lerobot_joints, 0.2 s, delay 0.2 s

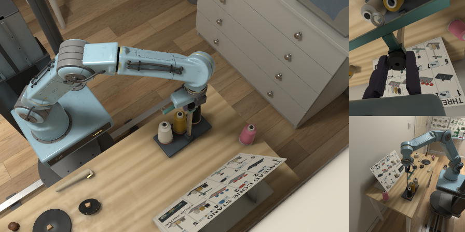R joints -38 33 16 71 -36 92 38, 450 419 281, 0 0 -100, 20 98 0, 28. Torso joints 418. Base. Camera 846 40 1228, -37 28 -88, 61 79 -1
{"j1.pos": -37.5, "j2.pos": 32.9, "j3.pos": 16.3, "j4.pos": 71.4, "j5.pos": -36.0, "j6.pos": 91.8, "j7.pos": 37.7, "grip.pos": 40, "t1.pos": 417.8, "forward.pos": 0.0, "left.pos": 0.0, "turn_left.pos": 0.0}

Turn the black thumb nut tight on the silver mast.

{"j1.pos": -43.0, "j2.pos": 32.7, "j3.pos": 4.8, "j4.pos": 70.5, "j5.pos": -30.3, "j6.pos": 92.0, "j7.pos": 81.9, "grip.pos": 1, "t1.pos": 417.8, "forward.pos": 0.0, "left.pos": -0.1, "turn_left.pos": 0.0}
